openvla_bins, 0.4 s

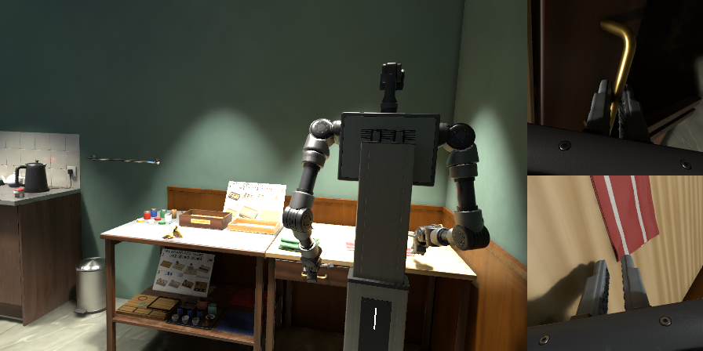R 770 384 1876, 4 54 84, 19 -83 53, 15. L 253 513 1841, 16 56 82, -17 83 -53, 10. Base. Camera 1423, 3 -99 -12

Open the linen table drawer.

128 128 128 128 128 128 35 126 129 120 128 128 128 14 128 128 128
